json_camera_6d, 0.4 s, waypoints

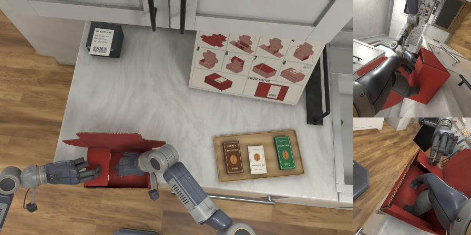R -152 193 1048, -1 30 96, -100 -1 -1, 56, tips 15 11 125, 24 83 126, 6 82 125, -10 40 66, -22 39 60. L -288 168 990, 54 -20 81, -84 -9 54, 48, tips 15 -15 124, 24 -80 125, 6 -75 125, -10 -40 66, -21 -39 60. Base. Camera 1990, 1 -30 -95
{"right": {"position": [-0.152, 0.193, 1.048], "rotation": [-0.006, 0.955, -0.295, -1.000, -0.008, -0.005], "gripper": 0.056, "thumb": [0.015, 0.011, 0.125], "index": [0.024, 0.083, 0.126], "middle": [0.006, 0.082, 0.125], "ring": [-0.010, 0.040, 0.066], "little": [-0.022, 0.039, 0.060]}, "left": {"position": [-0.288, 0.168, 0.990], "rotation": [0.040, 0.975, 0.218, -0.838, -0.086, 0.539], "gripper": 0.048, "thumb": [0.015, -0.015, 0.124], "index": [0.024, -0.080, 0.125], "middle": [0.006, -0.075, 0.125], "ring": [-0.010, -0.040, 0.066], "little": [-0.021, -0.039, 0.060]}, "base": [0.000, 0.000, 0.000]}

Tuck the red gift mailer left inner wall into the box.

{"right": {"position": [-0.152, 0.196, 1.058], "rotation": [-0.006, 0.954, -0.301, -1.000, -0.008, -0.005], "gripper": 0.051, "thumb": [0.016, 0.016, 0.125], "index": [0.024, 0.080, 0.125], "middle": [0.006, 0.084, 0.125], "ring": [-0.010, 0.040, 0.066], "little": [-0.022, 0.039, 0.060]}, "left": {"position": [-0.289, 0.168, 1.006], "rotation": [0.041, 0.975, 0.217, -0.920, -0.048, 0.388], "gripper": 0.044, "thumb": [0.015, -0.014, 0.124], "index": [0.024, -0.079, 0.125], "middle": [0.006, -0.068, 0.125], "ring": [-0.010, -0.040, 0.066], "little": [-0.021, -0.039, 0.060]}, "base": [0.000, 0.000, 0.000]}
